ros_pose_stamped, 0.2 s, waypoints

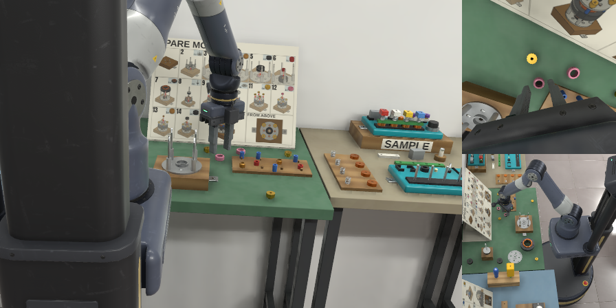R 453 -217 36, 0 0 -100, 61 -79 0, 37. Base. Camera -681 -148 491, 92 -8 -38, -6 -100 7
pose: {position: {x: 0.4526, y: -0.2165, z: 0.0363}, orientation: {x: 0.946, y: 0.323, z: 0.001, w: 0.000}}
gripper: {position: 0.0374}
base: {forward: 0.0000, left: 0.0000, turn_left: 0.000}

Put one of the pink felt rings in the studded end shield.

pose: {position: {x: 0.4512, y: -0.2168, z: 0.0258}, orientation: {x: 0.948, y: 0.317, z: 0.001, w: -0.002}}
base: {forward: -0.0005, left: 0.0005, turn_left: 0.000}
